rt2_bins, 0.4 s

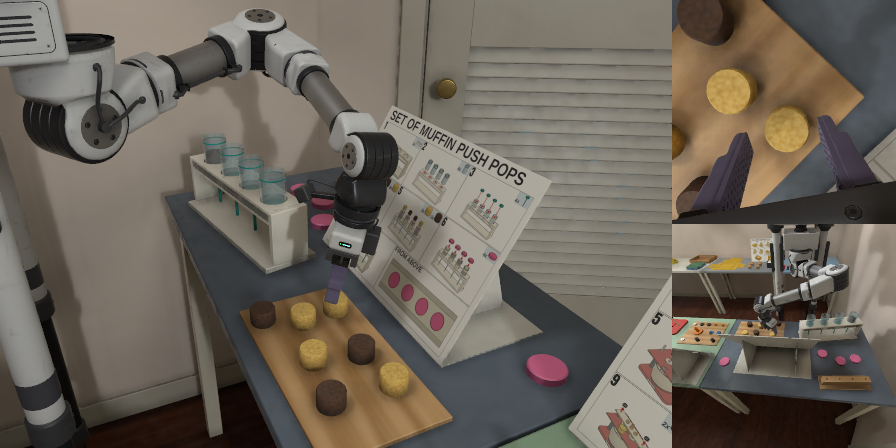R 551 -177 62, -17 14 -98, 63 78 0, 53. Base. Camera 187 -840 550, 43 78 -45, 88 -48 0

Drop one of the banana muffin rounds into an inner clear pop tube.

0 128 128 126 128 128 128 131 128 128 128
